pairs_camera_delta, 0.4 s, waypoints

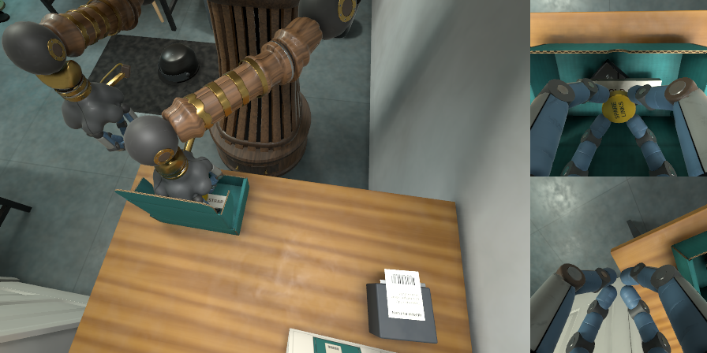R -376 -105 703, 4 39 92, 17 90 -39, 15, tips 0 -17 179, 17 0 179, 0 17 179, -17 0 179. L -174 50 688, 4 38 92, 82 -54 19, 39, tips 0 30 178, 29 0 178, 0 -29 178, -29 0 178. Base. Camera 1531, -4 -39 -92

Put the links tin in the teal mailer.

R: position x=+0 y=+0 z=+0 rotation rx=+0.0 ry=-0.1 rz=+0.0 grip=-1 thumb thumb_x=+0 thumb_y=+0 thumb_z=+0 index index_x=+0 index_y=+0 index_z=+1 middle middle_x=+0 middle_y=+0 middle_z=+0 ring ring_x=-1 ring_y=+0 ring_z=+0 | L: position x=+1 y=+11 z=+27 rotation rx=-0.2 ry=-0.1 rz=+0.1 grip=-15 thumb thumb_x=+0 thumb_y=-8 thumb_z=-3 index index_x=-12 index_y=+1 index_z=-5 middle middle_x=+0 middle_y=+11 middle_z=-5 ring ring_x=+12 ring_y=+0 ring_z=-5 | base forward=+0 left=+0 turn_left=+0.0
